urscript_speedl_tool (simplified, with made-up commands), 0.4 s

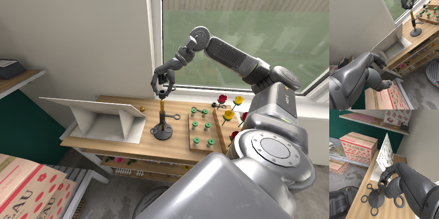R -10 281 363, -10 91 -41, -97 0 25, 22, tips 15 28 124, 24 63 126, 6 65 125, -10 43 56, -22 41 51. L -430 188 9, 0 100 0, -17 0 -99, 46, tips 15 -16 124, 24 -77 126, 6 -77 125, -10 -40 66, -22 -39 60. Base. Head -35 47. Camera 589, 0 73 69, 100 0 0

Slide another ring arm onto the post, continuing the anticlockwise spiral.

right: speedl(in_tool([-0.020, 0.003, 0.040, 0.00, -0.05, -0.03]), a=5)
right: rq_move(237)
right: set_thumb([0.000, 0.000, 0.000])
right: set_index([0.000, 0.000, 0.000])
right: set_middle([0.000, 0.000, 0.000])
right: set_ring([0.000, 0.000, 0.000])
right: set_little([0.000, 0.000, 0.000])
left: speedl(in_tool([0.000, 0.000, 0.000, 0.00, 0.00, 0.00]), a=5)
left: rq_move(132)
left: set_thumb([0.000, 0.000, 0.000])
left: set_index([0.000, 0.000, 0.000])
left: set_middle([0.000, 0.000, 0.000])
left: set_ring([0.000, 0.000, 0.000])
left: set_little([0.000, 0.000, 0.000])
set_base([0.000, 0.000, 0.000])
set_head([0.00, 0.00])
